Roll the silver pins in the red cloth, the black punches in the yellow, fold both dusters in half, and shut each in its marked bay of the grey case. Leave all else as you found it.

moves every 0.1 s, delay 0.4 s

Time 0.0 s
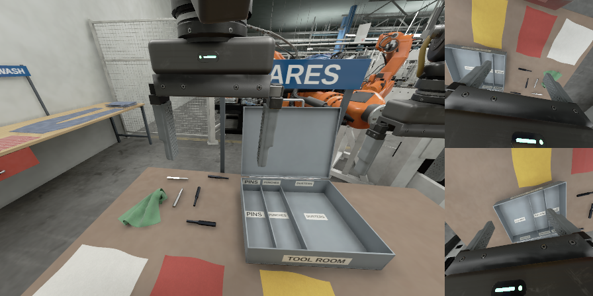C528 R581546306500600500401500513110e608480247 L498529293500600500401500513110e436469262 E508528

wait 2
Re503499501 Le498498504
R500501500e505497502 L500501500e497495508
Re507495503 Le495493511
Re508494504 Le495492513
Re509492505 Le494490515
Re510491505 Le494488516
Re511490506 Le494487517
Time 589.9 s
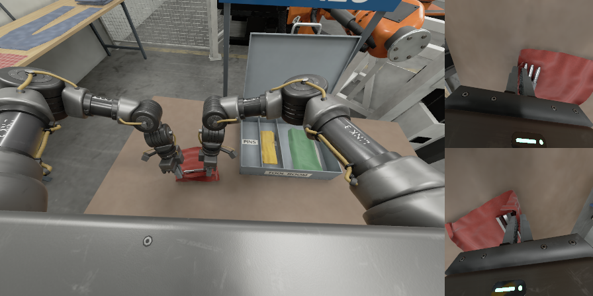C558 R486655312488594468502468405008e551568326 L456657311516593468505532595006e393561322 E502558

R499506510494499500500 L499504509494498500500
R500506508495500499500 L499504507495498501500
R500506506496499500500 L500505506496498501500
R500507506496499500500 L500505505496498501500
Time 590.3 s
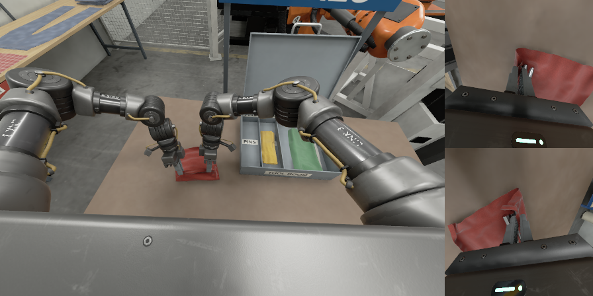C558 R486657318489590458504458409008e545569324 L455659315517590459501541591006e396562324 E502558

R500508505496500500500 L500505504496498501500
R499508505497500500500 L500505504496498501500
R500508505497499500500 L500506504496498501500
R500506505497499500500 L500505505497499501500
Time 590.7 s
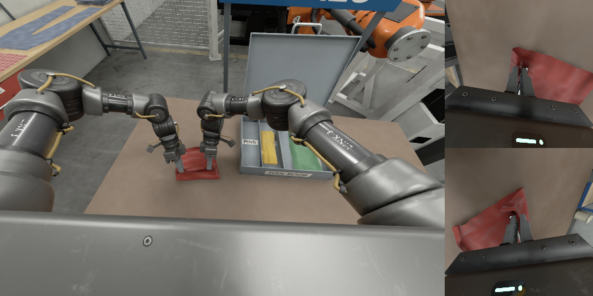C558 R486660321489587452505452412008e538570322 L455661318517587453498548588006e399564325 E502558

R500503503498500500500 L500503503
hold
hold
R500500500
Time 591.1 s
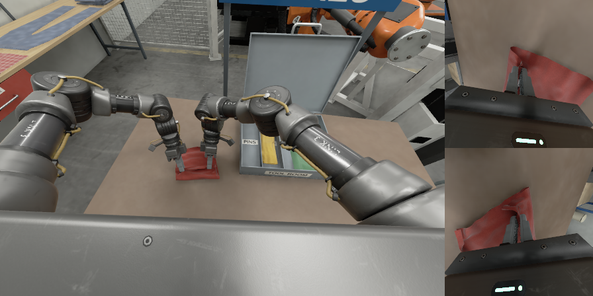C558 R486663323490584447506448415008e531572319 L455663320517584449495553585006e403566326 E502558

hold
R500501500
R500502501 L499501501
R500502503 L499502501499499500500
R500502503 L500502501e503498501
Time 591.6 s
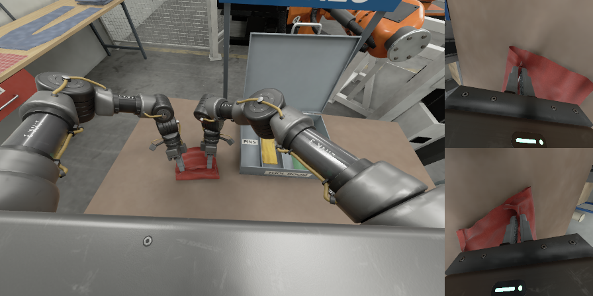C558 R485663323490584447506447415008e529573318 L455663320517584449495553585006e403566326 E502558

R499503503 L499502502
R499503503 L499502503
R500503503e496500499 L500503502
R499503503e500497501 L500503502
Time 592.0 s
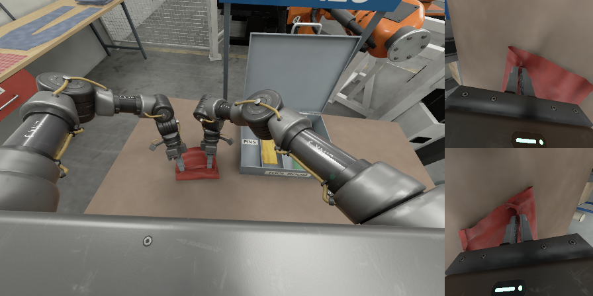C558 R485664324490584447505447415008e528573317 L455664320517584448494553584006e404566326 E502558

R500503503e502496502
R500502502e501497502 L500501501
Re501498502
hold
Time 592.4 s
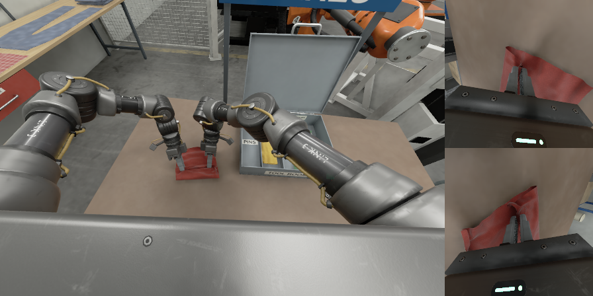C558 R485666325490584447505447415008e526574316 L455665321518584448494553584006e405567327 E502558

hold
hold
hold
hold
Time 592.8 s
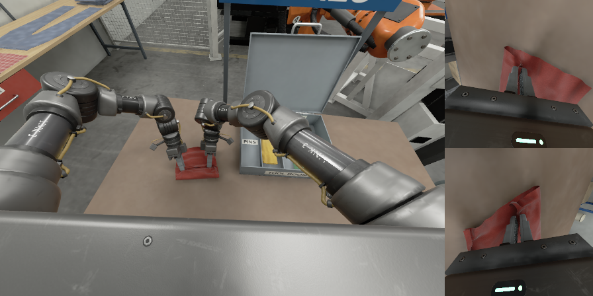C558 R485666326490584447505447415008e526573317 L455665322517584448494553584006e405567327 E502558

R500499502500500500510e500497501 L499499502500500500511
R500498504e500494502 L499498504
R500497503e500495501
R500499501e500498501
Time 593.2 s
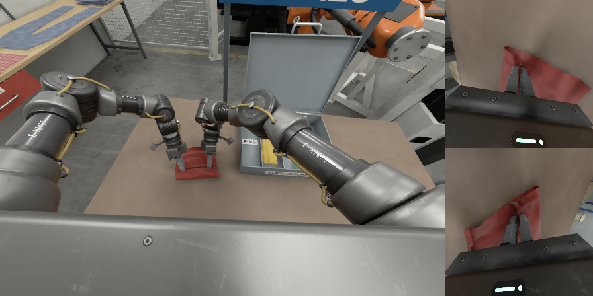C558 R485666326490584447505447415008e526572317 L455665322517584448494553584006e405567327 E502558

hold
hold
hold
hold
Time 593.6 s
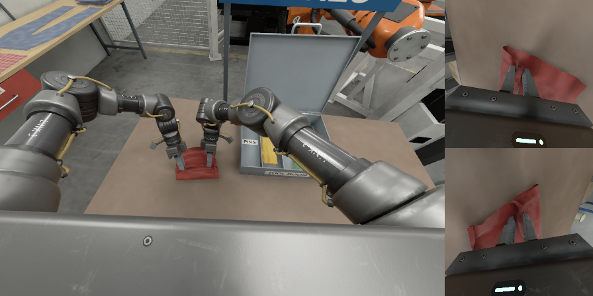C558 R485665327490584447505447415018e526571317 L454665323517584448494553584017e405566327 E502558

R501496503502500501500 L500495504503500500500
R501491507505500502500 L499491507505500500500
R501489509506501503500 L499488509506500500500
R501489509506501503504 L499489509506500500504
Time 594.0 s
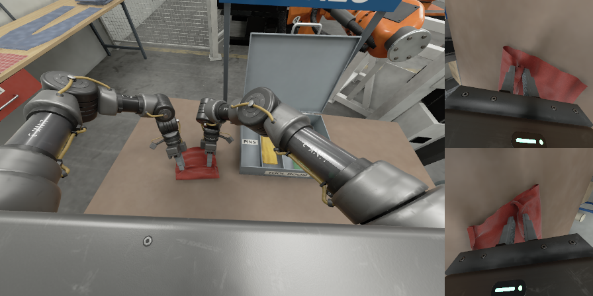C558 R485665327490584447505447415018e526571317 L454665323517584448494553584017e405566327 E502558

R501491512508501503500 L498491513509500501500
R501492515512501503508 L497493517512500501508
R501493516514501503500 L496494520514500501500
R501492518515500503500 L496494521516500501503
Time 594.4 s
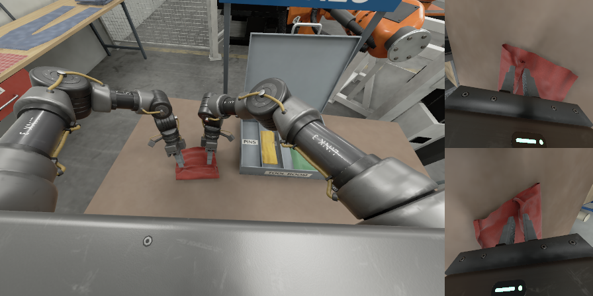C558 R485662330486587453507454412018e533566321 L454661326517588455494546588017e402562326 E502558

R500494518515499503500 L497496522516500501500
R500496519515497503500 L496498522515500501500
R500501518513494503500 L496502521513500501500
R501505518511490502503 L497505521511500501500
